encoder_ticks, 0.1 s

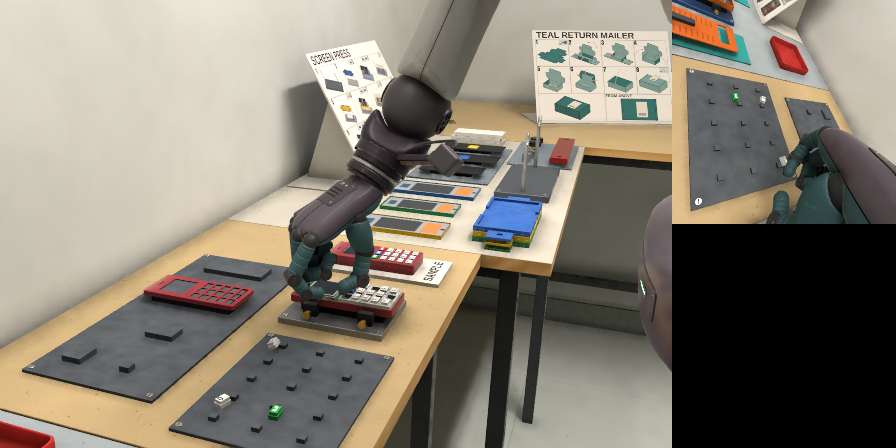R joints 10 37 -5 119 -97 -35 43, 469 10 53, 0 0 -100, 66 75 0, 7, tips 18 31 106, 18 63 108, 6 43 74, -10 40 65, -22 40 58. Torso joints 684. Base. Camera 195 695 385, 35 -88 -31, -93 -37 1
2162,2464,1994,3399,948,1645,2534,7,18,31,106,18,63,108,6,43,74,-10,40,65,-22,40,58,684,0,0,2048

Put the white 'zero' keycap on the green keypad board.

2028,2440,2004,3459,1389,1792,2429,7,18,31,107,18,63,107,6,43,74,-10,40,65,-21,40,59,685,0,0,2048
